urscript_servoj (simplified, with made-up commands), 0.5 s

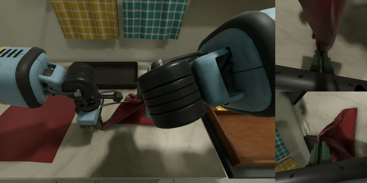R joints 148 20 -101 128 64 -89 22, 483 -45 949, 71 -1 -70, -70 4 -71, 7. L joints 139 36 -110 117 -84 75 -11, 448 143 814, 0 1 -100, -100 -1 0, 7. Torso joints 304. Base. Head 0 45. Camera 226 0 1207, 71 0 -71, 0 -100 0
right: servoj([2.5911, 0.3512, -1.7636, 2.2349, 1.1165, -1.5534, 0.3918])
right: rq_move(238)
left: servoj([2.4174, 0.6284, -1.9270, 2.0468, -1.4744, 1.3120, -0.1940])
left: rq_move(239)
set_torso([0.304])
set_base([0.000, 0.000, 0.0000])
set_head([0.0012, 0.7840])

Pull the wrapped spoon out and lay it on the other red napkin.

right: servoj([2.6111, 0.3783, -1.7793, 2.2547, 1.1255, -1.5470, 0.4000])
right: rq_move(246)
left: servoj([2.4044, 0.6216, -1.9416, 2.0503, -1.4897, 1.3070, -0.1930])
left: rq_move(235)
